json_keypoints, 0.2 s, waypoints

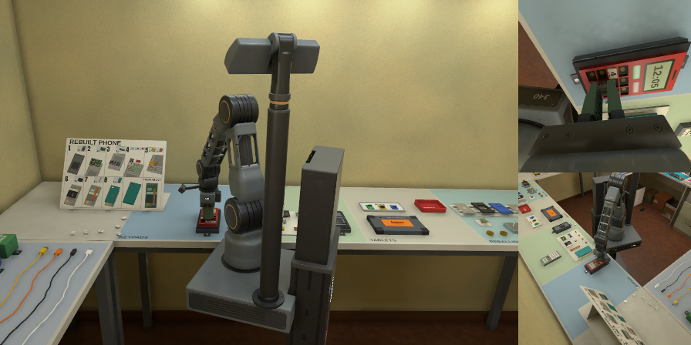R 276 -200 61, 1 0 -100, 32 -95 0, 12. Base. Camera -260 1043 735, 25 -90 -35, -96 -28 4
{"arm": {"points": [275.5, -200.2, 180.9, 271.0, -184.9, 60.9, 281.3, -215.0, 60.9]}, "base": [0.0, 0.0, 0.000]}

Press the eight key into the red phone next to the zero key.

{"arm": {"points": [275.5, -200.3, 172.8, 272.9, -190.5, 52.8, 279.4, -209.4, 52.8]}}
